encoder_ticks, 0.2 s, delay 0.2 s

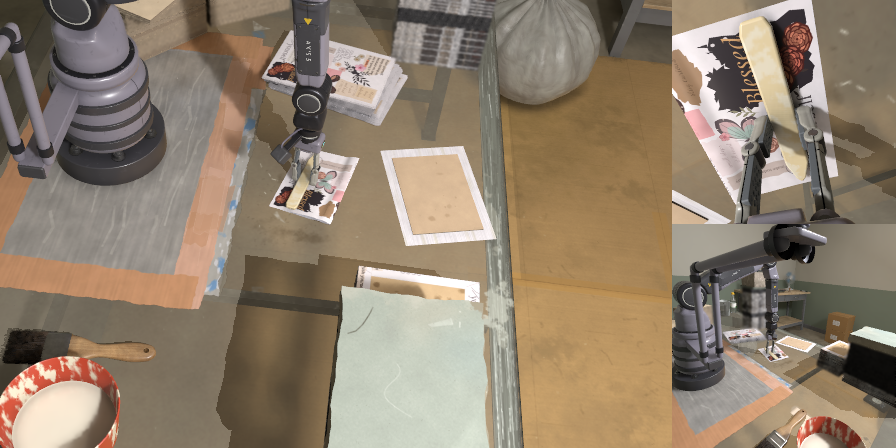R joints 5 59 117 0 4 -82, 370 -33 21, -1 0 -100, -97 24 1, 21. Camera 429 -1040 1094, 1 64 -77, 99 9 8
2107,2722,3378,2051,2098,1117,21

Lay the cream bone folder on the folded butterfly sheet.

2107,2726,3378,2051,2093,1117,9
